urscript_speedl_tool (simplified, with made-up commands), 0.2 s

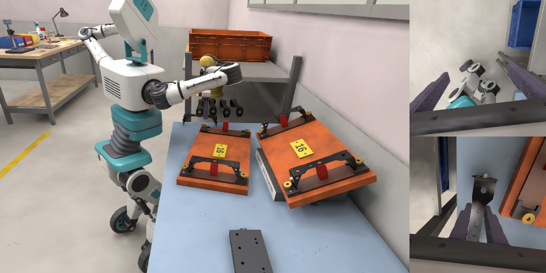R 28 580 1336, 0 100 0, -4 0 -100, 28. L -390 388 1587, 0 100 0, 98 0 21, 128. Base. Camera 1497, 2 47 88, 100 -4 0

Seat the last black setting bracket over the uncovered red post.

right: speedl(in_tool([0.002, 0.002, -0.058, 0.00, 0.00, 0.03]), a=5)
right: rq_move(254)
left: speedl(in_tool([0.000, 0.000, 0.000, 0.00, 0.00, 0.00]), a=5)
left: rq_move(0)
set_base([0.000, 0.000, 0.00])
